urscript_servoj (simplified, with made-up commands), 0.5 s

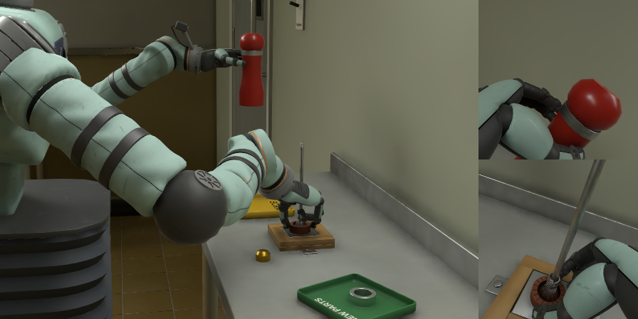R joints 52 39 -57 106 44 -72 113, 525 -29 34, 6 48 -88, 99 -12 0, 22, tips 13 15 105, 13 62 105, 5 36 62. L joints 5 52 18 130 59 -46 114, 497 313 294, 60 -79 -12, -79 -61 0, 37, tips 13 -14 105, 20 -64 105, 5 -63 105. Torso joints 227. Base. Camera 206 -1168 428, 17 96 -23, 98 -18 0
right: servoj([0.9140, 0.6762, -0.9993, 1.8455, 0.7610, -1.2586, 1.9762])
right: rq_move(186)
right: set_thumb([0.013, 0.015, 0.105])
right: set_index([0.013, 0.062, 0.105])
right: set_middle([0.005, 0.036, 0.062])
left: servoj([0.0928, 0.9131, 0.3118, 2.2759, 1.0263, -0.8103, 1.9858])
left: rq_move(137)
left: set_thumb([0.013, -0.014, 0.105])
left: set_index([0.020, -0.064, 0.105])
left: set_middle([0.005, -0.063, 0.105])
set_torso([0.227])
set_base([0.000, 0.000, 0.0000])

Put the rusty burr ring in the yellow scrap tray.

right: servoj([0.9251, 0.6831, -0.9894, 1.8637, 0.7862, -1.2838, 1.9829])
right: rq_move(239)
right: set_thumb([0.014, 0.030, 0.102])
right: set_index([0.014, 0.048, 0.102])
right: set_middle([0.005, 0.036, 0.057])
left: servoj([0.0926, 0.9135, 0.3126, 2.2767, 1.0266, -0.8107, 1.9867])
left: rq_move(185)
left: set_thumb([0.015, -0.031, 0.101])
left: set_index([0.019, -0.055, 0.104])
left: set_middle([0.005, -0.055, 0.103])
set_base([0.000, 0.000, 0.0002])
